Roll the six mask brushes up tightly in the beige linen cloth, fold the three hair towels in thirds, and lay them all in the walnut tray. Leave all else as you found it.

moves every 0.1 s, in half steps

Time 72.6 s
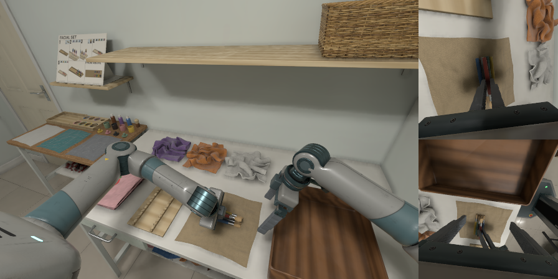C533 R536645355468594513462500407128e606602280 L499674377519587546533450580012e414603387

L497504499500500500510
L497500499500498500504
hold
hold
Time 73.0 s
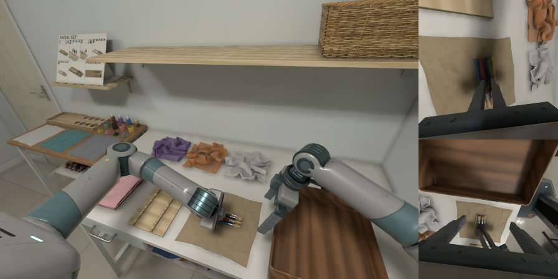C533 R536645355468594513462500407128e606602280 L499674377519587547532450580016e414603387

L497498499500500500500
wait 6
L496498500
hold
hold
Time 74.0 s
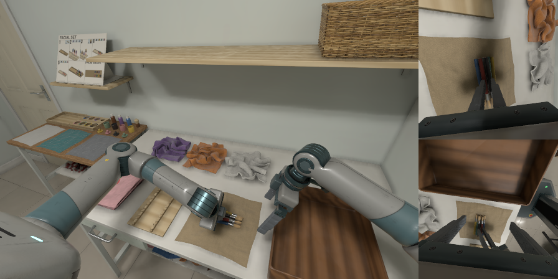C533 R536645355468594513462500407128e606602280 L499674377519587546532450580016e414603387

hold
hold
R498500511499500496495 L495482491
R497502525498500494486 L492468486
R495508543497500493500 L492458490
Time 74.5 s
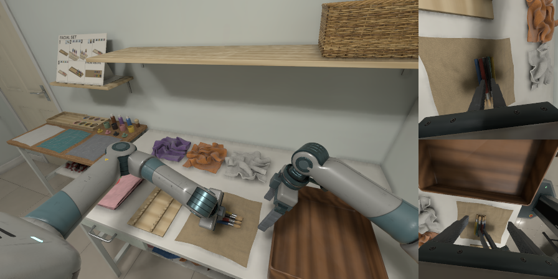C533 R536645357469594512462500407114e605602282 L499672376519587546532450580016e414602387

R496512555496500491489 L494460500498500501504
R494518567496500489500 L495464519494500502500
R490522575495500487487 L493466537487500505503
R486530580496500484500 L489474554479500508500
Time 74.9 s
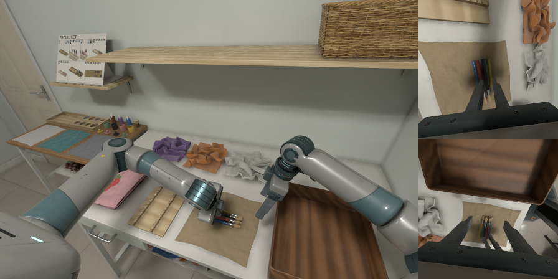C533 R535648367474596510463499407090e600602292 L498667378518588544533452582023e412598388

R483536584495500482486 L487482567472500511504
R479544585495500482500 L487492576466500513500
R479550583495500481487 L486502580465500514504
R480560576495500481500 L487512582463500514500
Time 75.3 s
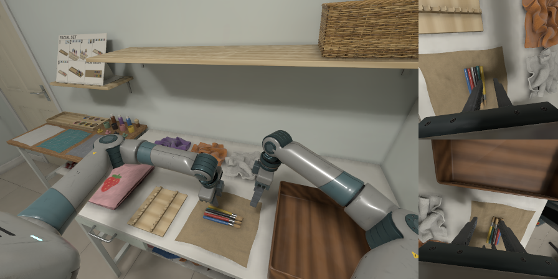C533 R533655381483598506463499407063e590603307 L496665390511595528536470588031e406595388

R479564568495500482489 L488520580464500512503
R483570556496500484500 L488528575465500514500
R486572546496500484491 L488536569468500512500
R490570534497500486500e451520540 L489540556476500509500
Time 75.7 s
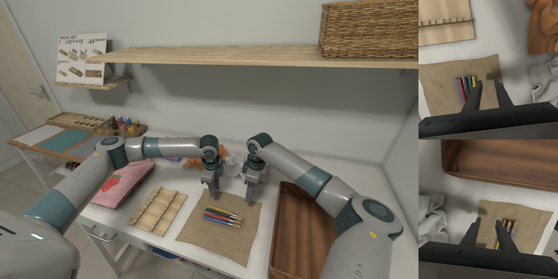C533 R530666391492600502463499407043e579606317 L494669403503600507537492592034e408598388

R492566523497500486495 L491544544485500506504
R494556513498500488500 L494542528493500503500
R495546504 L498536516e516518496
R500532500 L498528505
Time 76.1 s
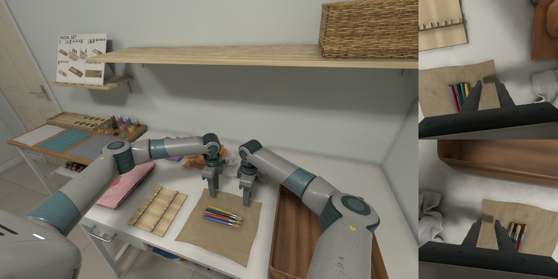C533 R529676395499600500463500407038e573609321 L493676409500600499537501593038e411602387

R499520498499500498500 L498520501
R500512500 L499512498
R497510499 L499510498
R499506498
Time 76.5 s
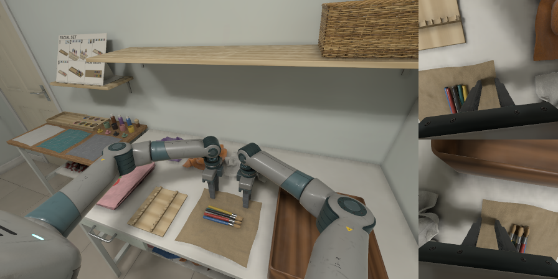C533 R529680395500600500463500407038e573610322 L493680410500600500537500593038e411603387

hold
hold
R499498498 L499498498
hold
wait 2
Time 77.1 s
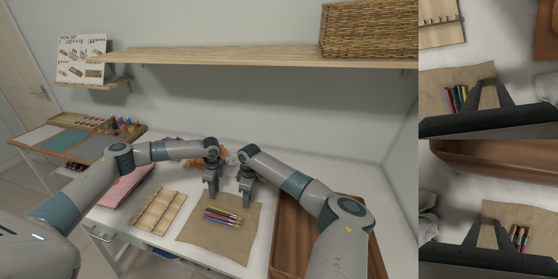C533 R529680395500600500463500407038e573611322 L493680410500600500537500593038e411604387

hold
R497498497
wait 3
R499500498 L499500498
R499502498 L499504498
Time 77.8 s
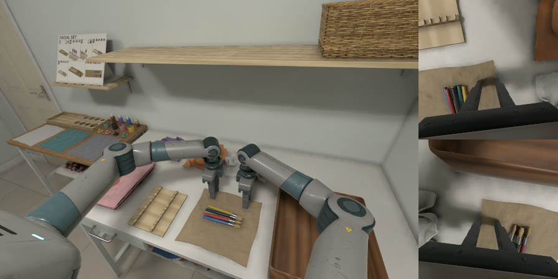C533 R529680395500600500463500407038e573611322 L493680410500600500537500593038e411604387

hold
hold
R499500498
hold
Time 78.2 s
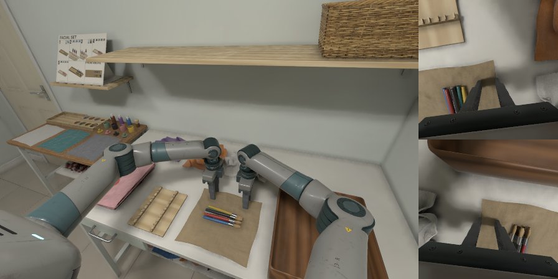C533 R529681395500600500463500407038e572611322 L493681410500600500537500593038e412604387

hold
R499500498 L499500498
hold
R499500498 L499502498
hold
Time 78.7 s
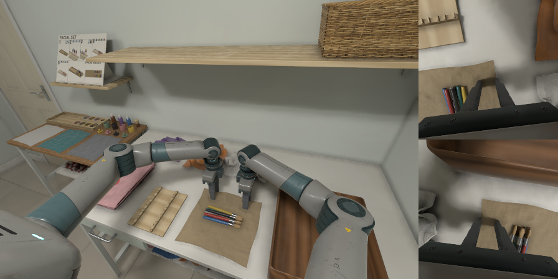C533 R529681395500600500463500407038e572611322 L494681410500600500537500593038e412604387

hold
hold
R499498496500500500496 L498498494500500500495
R498498494500500500492 L497498493500500500491
R497498493 L497498493
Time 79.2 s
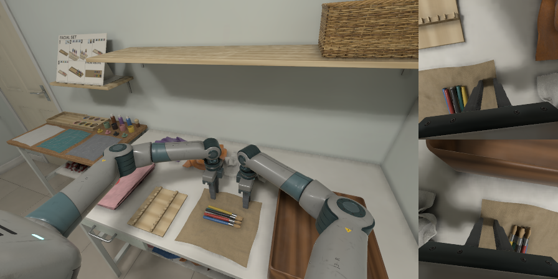C533 R529681395500600500463500407030e573611322 L493681409500600500537500593029e411605387

R497498493500500500495 L497498493500500500496
R497498493 L497498493
R497498493500500500496 L497498493500500500496
R497498493 L495498493
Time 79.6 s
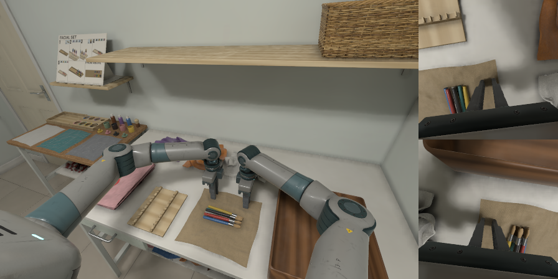C533 R528682394500600500463500407021e573612321 L493682408500600500537500593021e411605387

R496498491502500499496 L495498493500500500496
L496498491
R495498491500500500496 L496498491500500500496
R497498493 L496496491
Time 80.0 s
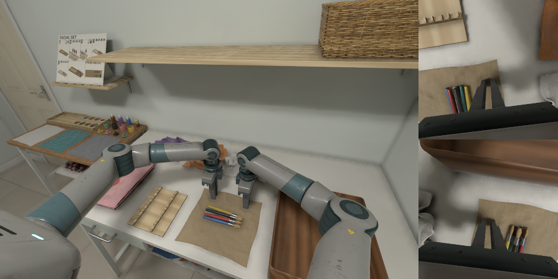C533 R528682393500600500463500407013e574612321 L493681407500600500537500593013e410605387

R497498493500500500495 L497498493500500500495
R497498493 L497498493
R497498493500500500494 L498498494500500500493
R497498493 L497498493
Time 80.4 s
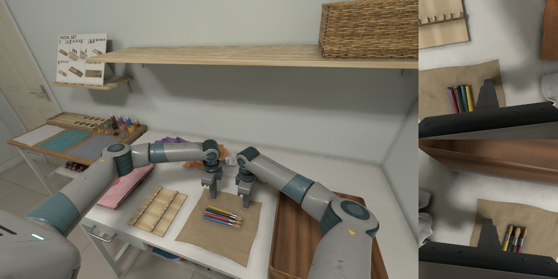C533 R528682392500600500463500407000e574612320 L492681406500600500537500593000e410605387

hold
hold
hold
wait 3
R499488498 L500488500
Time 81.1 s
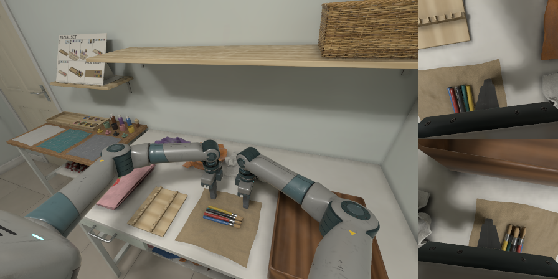C533 R527682391500600500463500407000e574612320 L492681406500600500537500593000e409605387

R500482500500500500512 L501482502500500500512
R501480504 L501480504
R503488507500500500517 L502488506502500499523
R504494509 L503494507
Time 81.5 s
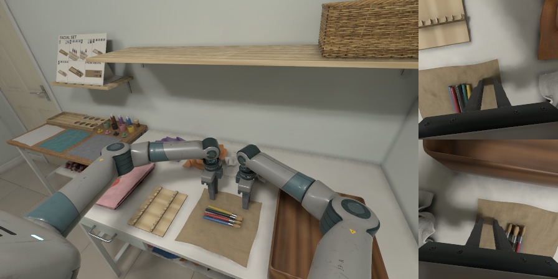C533 R528679392500600500463500407028e574611320 L493679407500600500537500593028e410604388

R504496509500500500512 L504496509500500500511
R504496509 L504496509500500500500
R503496507 L501496508
R500498506 L500496506
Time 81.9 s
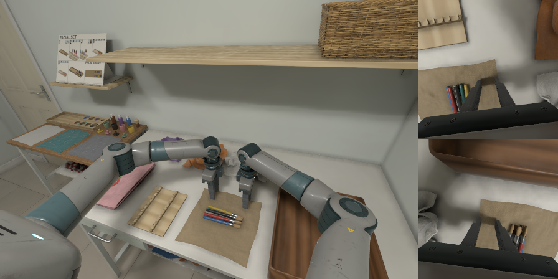C533 R529679394500600500463499407040e573610321 L493679408500600500537500593039e411603387

L499498503
R500504500 L500504500
R499510498 L499510498
R501516497 L499516498
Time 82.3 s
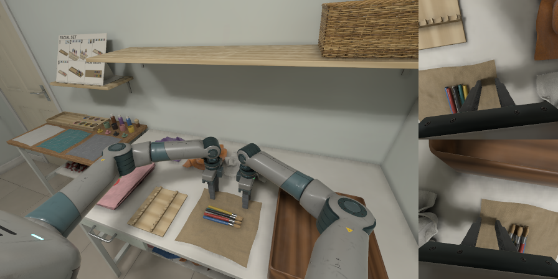C533 R529680394500600500463500407040e573611322 L493680409500600500537500593039e411604387

R499516498 L499516498
R499510498
hold
hold
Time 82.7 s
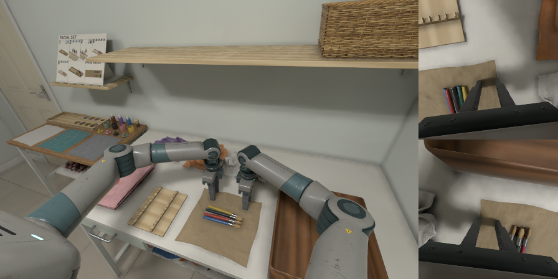C533 R529682394500600500463500407040e573612321 L493682409500600500537500593039e411605387

hold
hold
R499500496500500500495 L499500496500500500496
R498500494500500500490 L498500494500500500490
L498500494500500500496
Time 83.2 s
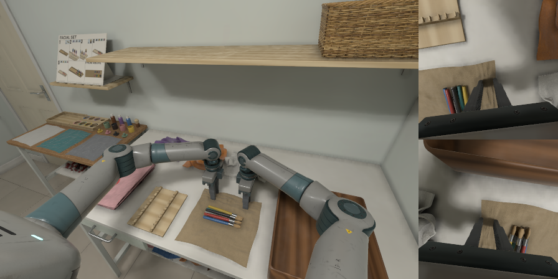C533 R528682394500600500463500407030e573612321 L493682409500600500537500593030e411605387

R498500494500500500497 L496500495500500500497
R496500495 L496500495
R495500493500500500497 L496500495500500500497
L497500493
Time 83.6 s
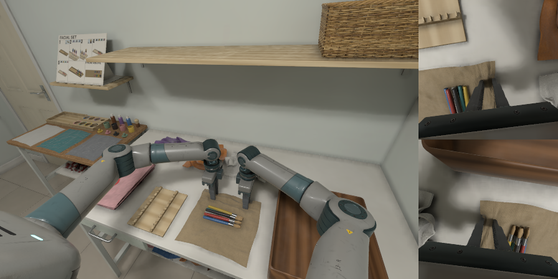C533 R528682394500600500463500407025e573612321 L493682408500600500537500593024e411605387

R497500493500500500495 L497500493500500500496
hold
R497500493500500500497 L496500495500500500496
L496500495
